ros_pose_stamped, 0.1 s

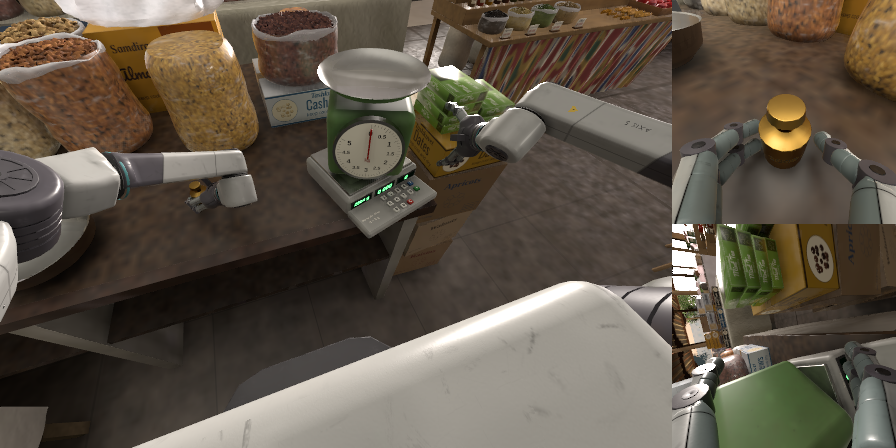R 540 -506 1178, 81 -18 -55, -54 12 -83, 126, tips 0 -75 145, 12 74 147, -12 74 147. L 701 198 1013, 63 57 -53, 66 -75 -1, 57, tips 0 42 146, 12 -32 147, -12 -32 147. Camera 68 -26 1594, 56 -19 -81, -32 -95 0
right_pose: {position: {x: 0.5405, y: -0.5060, z: 1.1783}, orientation: {x: -0.551, y: 0.688, z: -0.367, w: 0.298}}
right_gripper: {position: 0.1261}
right_thumb: {thumb_x: 0.0000, thumb_y: -0.0751, thumb_z: 0.1452}
right_index: {index_x: 0.0115, index_y: 0.0737, index_z: 0.1467}
right_middle: {middle_x: -0.0115, middle_y: 0.0741, middle_z: 0.1467}
left_pose: {position: {x: 0.7007, y: 0.1977, z: 1.0132}, orientation: {x: -0.817, y: -0.309, z: -0.454, w: 0.176}}
left_gripper: {position: 0.0567}
left_thumb: {thumb_x: 0.0000, thumb_y: 0.0415, thumb_z: 0.1458}
left_index: {index_x: 0.0115, index_y: -0.0324, index_z: 0.1467}
left_middle: {middle_x: -0.0115, middle_y: -0.0320, middle_z: 0.1466}

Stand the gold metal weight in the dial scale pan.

right_pose: {position: {x: 0.5402, y: -0.5060, z: 1.1784}, orientation: {x: -0.551, y: 0.688, z: -0.367, w: 0.298}}
right_thumb: {thumb_x: 0.0000, thumb_y: -0.0756, thumb_z: 0.1454}
right_index: {index_x: 0.0115, index_y: 0.0736, index_z: 0.1468}
right_middle: {middle_x: -0.0115, middle_y: 0.0732, middle_z: 0.1469}
left_pose: {position: {x: 0.7023, y: 0.1998, z: 1.0098}, orientation: {x: -0.818, y: -0.308, z: -0.454, w: 0.175}}
left_gripper: {position: 0.0333}
left_thumb: {thumb_x: 0.0000, thumb_y: 0.0299, thumb_z: 0.1458}
left_index: {index_x: 0.0115, index_y: -0.0309, index_z: 0.1467}
left_middle: {middle_x: -0.0115, middle_y: -0.0302, middle_z: 0.1466}
